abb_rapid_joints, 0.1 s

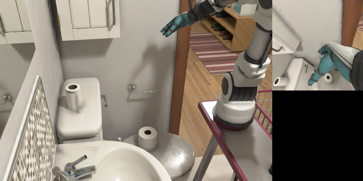R joints 97 -24 20 138 63 39 -1, 518 -403 1168, 77 13 -63, -6 -96 -28, 96, tips 15 -12 123, 21 106 124, 4 106 125, -13 107 122. Camera 825 758 1634, -12 -82 -55, -99 14 0
MoveAbsJ [97.3,-24.2,20.3,138.1,62.8,39.3,-0.6], vmax, fine, tool0;
g_MoveTo 96.0;
Set_thumb [14.9,-12.1,123.1];
Set_index [21.1,105.7,124.2];
Set_middle [3.9,106.3,125.3];
Set_ring [-12.5,106.7,121.6];

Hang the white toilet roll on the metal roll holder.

MoveAbsJ [95.3,-21.4,28.9,138.3,64.8,30.9,2.9], vmax, fine, tool0;
Set_thumb [14.9,-12.0,123.1];
